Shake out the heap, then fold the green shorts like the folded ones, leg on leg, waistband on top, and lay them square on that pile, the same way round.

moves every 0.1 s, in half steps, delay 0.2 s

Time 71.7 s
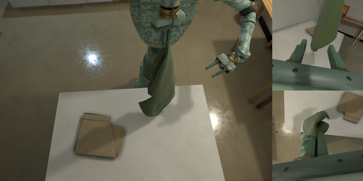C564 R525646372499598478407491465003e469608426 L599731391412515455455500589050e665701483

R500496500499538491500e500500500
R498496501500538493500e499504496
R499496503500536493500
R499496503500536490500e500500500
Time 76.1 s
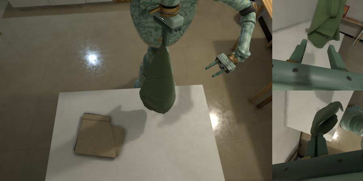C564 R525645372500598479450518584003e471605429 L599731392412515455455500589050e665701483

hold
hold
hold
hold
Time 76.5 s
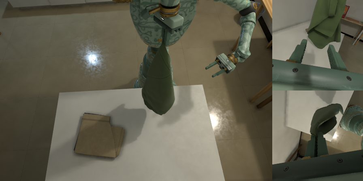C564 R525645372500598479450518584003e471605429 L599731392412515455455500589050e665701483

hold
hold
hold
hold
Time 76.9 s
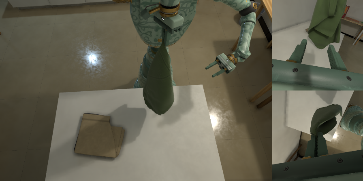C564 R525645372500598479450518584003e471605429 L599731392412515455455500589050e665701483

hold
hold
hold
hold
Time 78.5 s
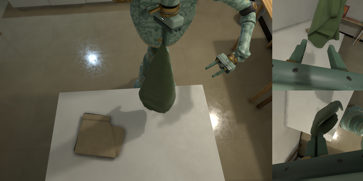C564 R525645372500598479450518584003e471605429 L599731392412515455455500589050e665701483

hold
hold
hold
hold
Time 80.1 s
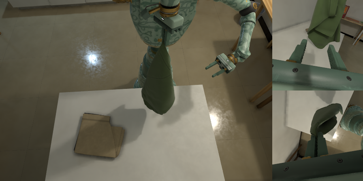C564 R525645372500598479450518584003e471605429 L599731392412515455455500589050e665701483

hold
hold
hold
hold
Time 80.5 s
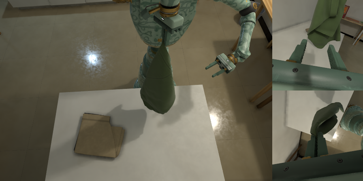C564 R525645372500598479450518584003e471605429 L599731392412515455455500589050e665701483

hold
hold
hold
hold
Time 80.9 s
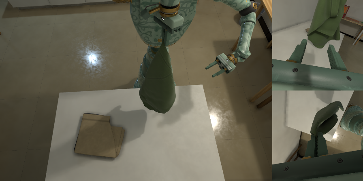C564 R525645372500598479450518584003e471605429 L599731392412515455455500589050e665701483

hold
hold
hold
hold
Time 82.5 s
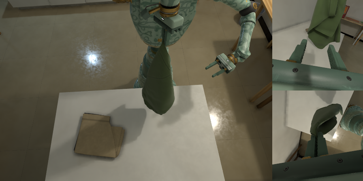C564 R525645372500598479450518584003e471605429 L599731392412515455455500589050e665701483

hold
R500498500 L493496500500498500500
R498500497500502500500 L483490500502496499497e498502504
R495500493499504498500 L470482499502494496500e497504507
R495500489499506498500 L460476498502492496500e499504506
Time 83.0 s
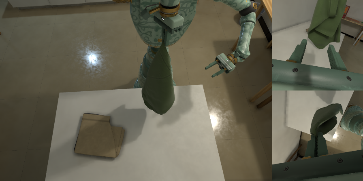C564 R525645372500598479450518585003e471605429 L598731391412515455454499589050e665701483

R493502486499508498500 L445472494503488493500e501500497
R493504483499508498500 L435468491504484492495e508484480
R492502481499508498500 L437468490503484493500e517464461
R491502484501508497500 L443474491504486495500e520450445
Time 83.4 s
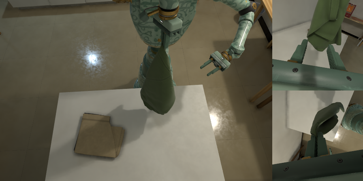C564 R524645369500598479454519587003e471606428 L589726390416520449448499585042e664701483

R494500487499506498500 L448478492504490495500
R496500491499504498500 L458482495
R497500495 L477490499501496497500e511436442
R498500497500502500500 L490494500502496499497e507442454
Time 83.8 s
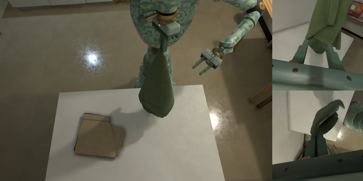C564 R523646366500598479458519589003e472607427 L577721388422524442441499580042e668692472

R498498497500504500500 L492494498502494499500
R498498497 L487498499502496499500
R498498497 L486498497502496496500
R498500497500502500500 L483496497502496496500
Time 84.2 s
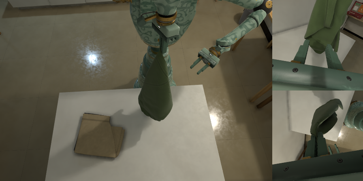C564 R522647364500598479460519590003e472608426 L574720388424525440438499578039e670680462

R498498497 L482496495501496497500
R496500491499506498500 L463494492503492498500
R491502484499508498500 L441490485505488497497
R488504479499510498500 L429488479505484494500
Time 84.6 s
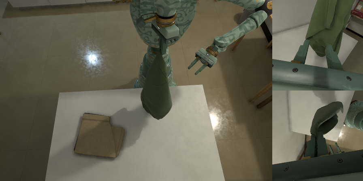C564 R522647363500598479461519590003e473608425 L570719386427527438435500576039e668677456

R487506477501510497500 L427490472505484494500
R490504478499510498500 L429492471505484494500
R492502481499510498500 L432492469505484494500
R493502483499510498500 L439494472505488494500
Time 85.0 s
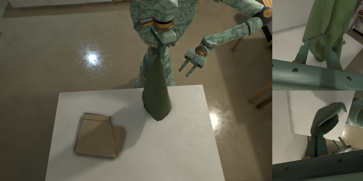C564 R520648359500598480468519593003e473610424 L556717381435532431427499569036e659675438

R493502486499508498500e500516486 L450496476504490495500
R496500491499506498500e496516488 L466498482503492498500
R497500495e496512491 L478496489502494499500
R499498498 L489496495
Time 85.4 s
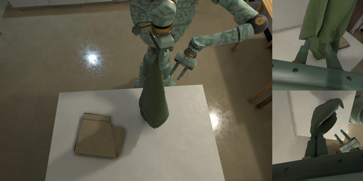C564 R518649355500598479474520594003e475613422 L544717375442537427422500562036e645673423

L497498499
hold
hold
hold
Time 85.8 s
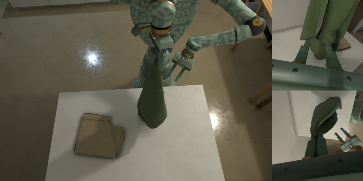C564 R518649354500598479475520595003e474614420 L542716374444538427421500561036e641673420

hold
hold
hold
hold
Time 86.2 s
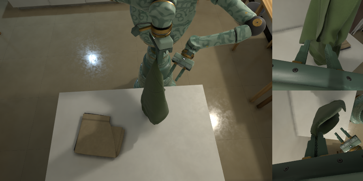C564 R518649354500598479475520595003e474614420 L542716374443538427421500561036e641673420

hold
hold
hold
hold
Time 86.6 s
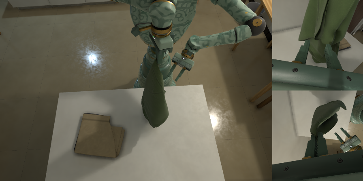C564 R518649354500598479475520595003e474614420 L542716374443538427421500561036e641673420

hold
hold
hold
hold
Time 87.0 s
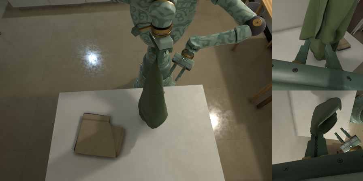C564 R518649354500598479475520595003e474614420 L542716374443538427421500561036e641673420

hold
hold
hold
hold
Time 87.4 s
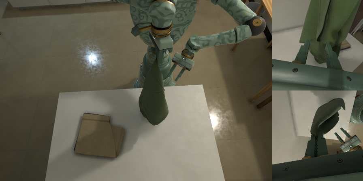C564 R518649354500598479475520595003e474614420 L542716374443538427421500561036e641673420

hold
hold
hold
hold
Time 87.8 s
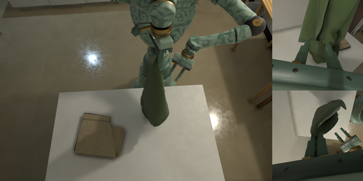C564 R518649354500598479475520595003e474614420 L542716374443538427421500561036e641673420

hold
hold
hold
hold
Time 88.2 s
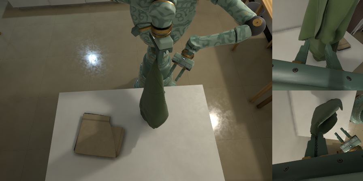C564 R518649354500598479475520595003e474614420 L542716374443538427421500561036e641673420

hold
hold
hold
hold
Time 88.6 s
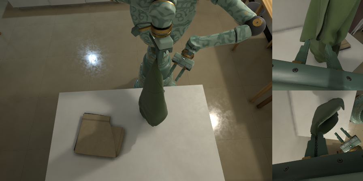C564 R518649354500598479475520595003e474614420 L542716374443538427421500561036e641673420

hold
hold
hold
hold
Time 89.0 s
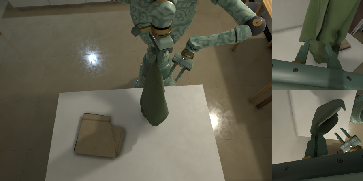C564 R518649354500598479475520595003e474614420 L542716374443538427421500561036e641673420

hold
hold
hold
hold
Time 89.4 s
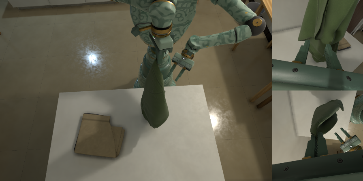C564 R518649354500598479475520595003e474614420 L542716374443538427421500561036e641673420

hold
hold
hold
hold
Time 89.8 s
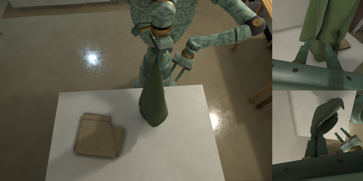C564 R518649354500598479475520595003e474614420 L542716374443538427421500561036e641673420

hold
hold
hold
hold
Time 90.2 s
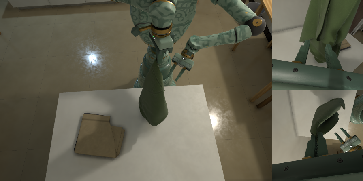C564 R518649354500598479475520595003e474614420 L542716374443538427421500561036e641673420

hold
hold
hold
hold
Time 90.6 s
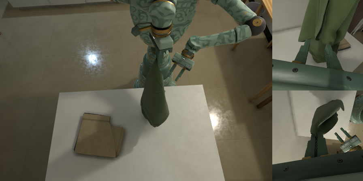C564 R518649354500598479475520595003e474614420 L542716374443538427421500561036e641673420

hold
hold
hold
hold
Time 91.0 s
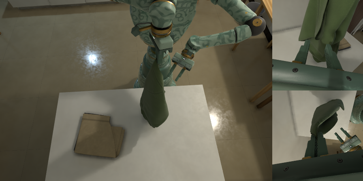C564 R518649354500598479475520595003e474614420 L542716374443538427421500561036e641673420

hold
hold
hold
hold
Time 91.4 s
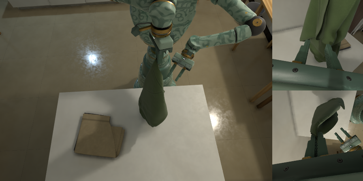C564 R518649354500598479475520595003e474614420 L542716374443538427421500561036e641673420

hold
hold
hold
hold
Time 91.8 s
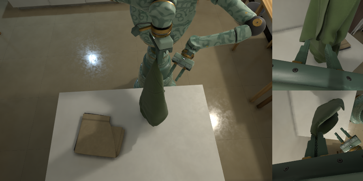C564 R518649354500598479475520595003e474614420 L542716374443538427421500561036e641673420

hold
hold
hold
hold
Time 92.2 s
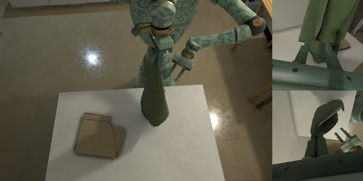C564 R518649354500598479475520595003e474614420 L542716374443538427421500561036e641673420

hold
hold
hold
hold
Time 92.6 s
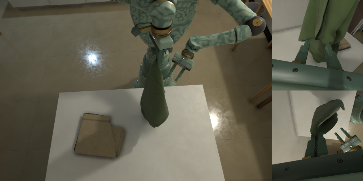C564 R518649354500598479475520595003e474614420 L542716374443538427421500561036e641673420

hold
hold
hold
hold
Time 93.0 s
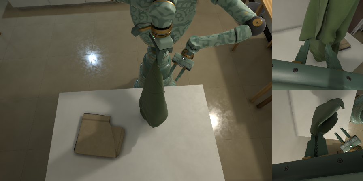C564 R518649354500598479475520595003e474614420 L542716374443538427421500561036e641673420

hold
hold
hold
hold
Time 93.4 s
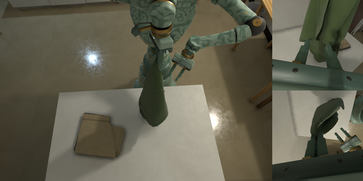C564 R518649354500598479475520595003e474614420 L542716374443538427421500561036e641673420

hold
hold
hold
hold
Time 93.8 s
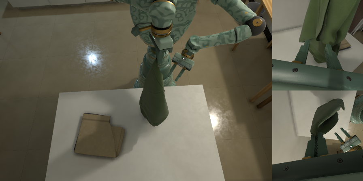C564 R518649354500598479475520595003e474614420 L542716374443538427421500561036e641673420

hold
hold
hold
hold
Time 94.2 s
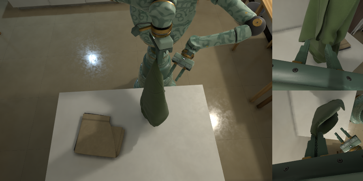C564 R518649354500598479475520595003e474614420 L542716374443538427421500561036e641673420

hold
hold
hold
hold
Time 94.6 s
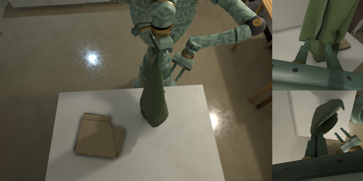C564 R518649354500598479475520595003e474614420 L542716374443538427421500561036e641673420

hold
L496502498
L492506496
L486510490
L481514484500500500503
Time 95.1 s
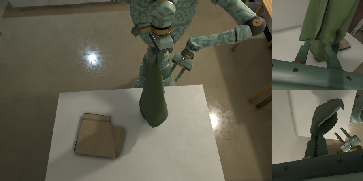C564 R518649354500598479475520595003e474614420 L541717374443538427421500561036e641673420

L477518477
L473520475
L472522473
L473520472
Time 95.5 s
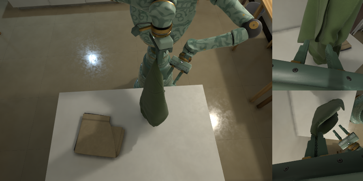C564 R518649354500598479475520595003e474614420 L538720370444537427421500561039e637675418

L472518471
L472516471
L478514469
L488514465
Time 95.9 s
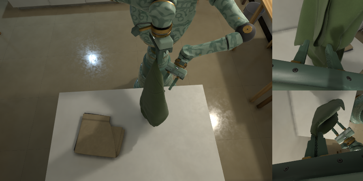C564 R518649354500598479475520595003e474614420 L532724364444538427421500561039e630678414

L495512465
L497510468
L500506478
L501504487
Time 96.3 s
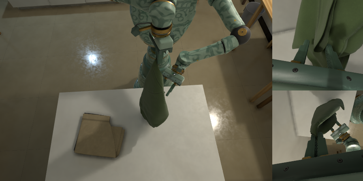C564 R518649354500598479475520595003e474614420 L529727357443537427421500561039e625680413

hold
L499500498
hold
hold
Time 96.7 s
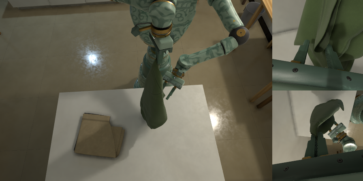C564 R518649354500598479475520595003e474614420 L529729353443538427421500561039e624681412

hold
hold
hold
hold
